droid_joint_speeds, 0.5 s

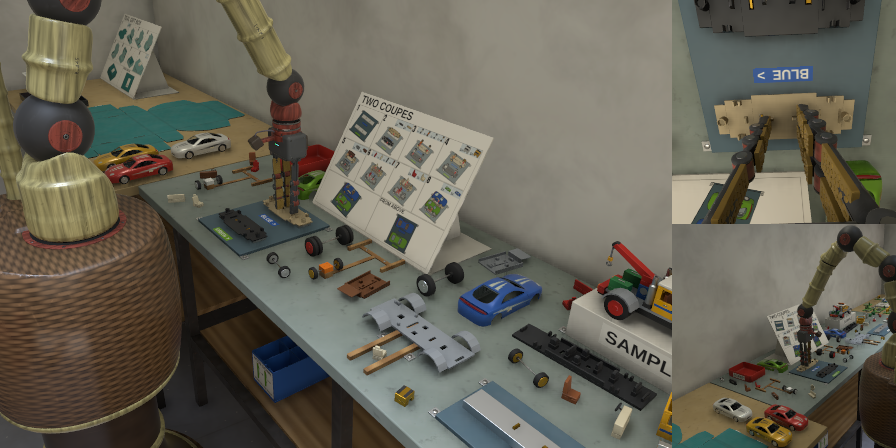R joints -3 14 32 105 0 29 2, 513 23 39, -1 0 -100, -1 100 0, 30. Torso joints 189. Base. Camera -158 -1096 647, 52 72 -46, 81 -58 1

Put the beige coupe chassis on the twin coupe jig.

[0.00, 0.05, 0.02, -0.02, 0.00, -0.04, 0.00, 0.91, -0.001, 0.000, 0.000, 0.000]
